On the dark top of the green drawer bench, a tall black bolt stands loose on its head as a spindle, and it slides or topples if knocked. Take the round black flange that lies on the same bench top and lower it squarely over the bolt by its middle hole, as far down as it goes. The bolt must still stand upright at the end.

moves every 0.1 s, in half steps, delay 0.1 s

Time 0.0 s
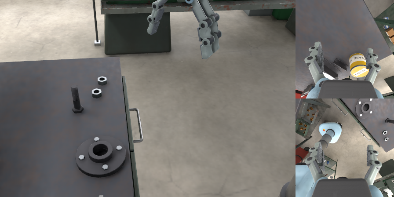C540 R518569374501600500422501562104e535477443 L581623225500600500422500562104e629591283

hold
R500504500 L500504500
R500518500e500518500 L500518500e500518500
R501536502e500538500 L501536502e500538500
R501548502e498548501 L501550502e501550502
R500550500e494548499 L500550500e501548502
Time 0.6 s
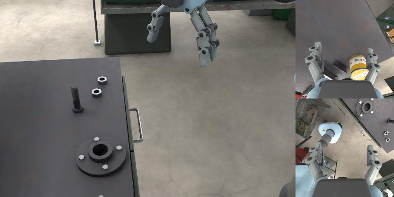C540 R517576374501600500421500562104e534483443 L581630225500600500422500562104e629597283

R502548499e496546501 L500546500e500546500
R501536502e504542502 L500536500e499542498
R501518502e509528503 L501518502e499530498
L501504502
hold
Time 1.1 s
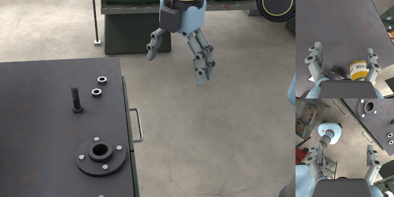C540 R518584374501600500422501562104e535492444 L581638225500600500422500562104e629606283

hold
hold
R500502500500502500472
R491512501503508498500
R481526500506516494500
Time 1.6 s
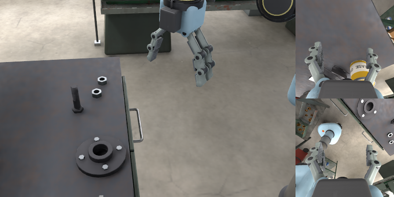C540 R517585374501600500422500563097e535492443 L581637225500600500422500562104e629606283

R465544497506530491500
R451560499509542489500
R442572500509550489500
R438576500509554489500
R436578501507556488500
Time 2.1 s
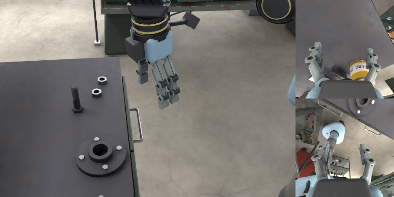C540 R504601374514599506453501588076e517504436 L581638225500600500422500562104e629606283

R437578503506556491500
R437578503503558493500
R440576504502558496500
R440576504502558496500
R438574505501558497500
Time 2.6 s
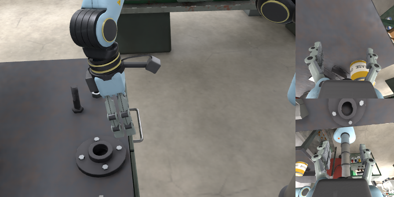C540 R488623375524597500504499600076e505519431 L581637225500600500422500562104e629606283

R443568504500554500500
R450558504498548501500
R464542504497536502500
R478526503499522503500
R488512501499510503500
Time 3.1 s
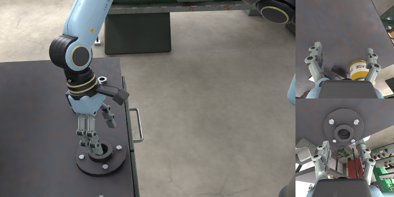C540 R476637376523597490542499591076e500528428 L581638225500600500422500562104e629606283

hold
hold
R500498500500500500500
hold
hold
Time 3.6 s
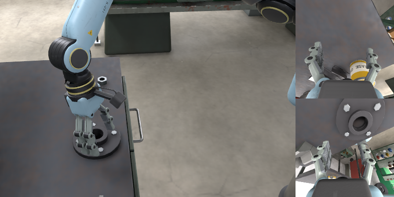C540 R475637376522597490543500590076e500528428 L581638225500600500422500562104e629606283

R497496514
R492492532
R485490553499502498500
R479496566
R483524554
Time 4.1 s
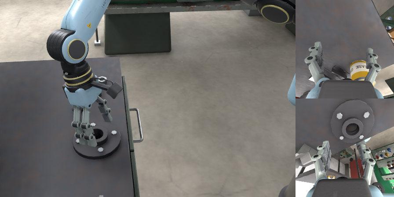C540 R472636386522597489544500590076e501535442 L581638225500600500422500562104e629606283

R490550533
R496554512502500499500
R499542503
R501528502
R501518502
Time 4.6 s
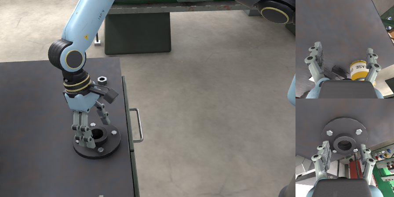C540 R471647390523597489544500590076e499539439 L581638224500600500422500562104e629606283

R500510500 L501498502
hold
hold
hold
R501502502500500500469
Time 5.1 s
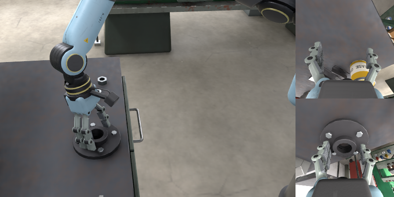C540 R471648390523597489544500590075e499539438 L581638225500600500422500562104e629606283

hold
hold
hold
hold
R503504501
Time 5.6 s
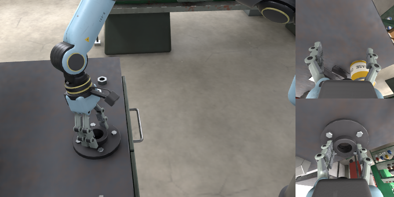C540 R471648390522597488543502590058e499539439 L581638225500600500422500562104e629606283

hold
hold
R502504503
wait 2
R502498503
R504494502
R504488502
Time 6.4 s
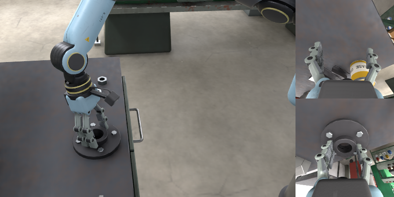C540 R471648390522597488543501590058e499539439 L581638225500600500422500562104e629606283

R504482502
R501474502
R499468498
R501466497
R500460500
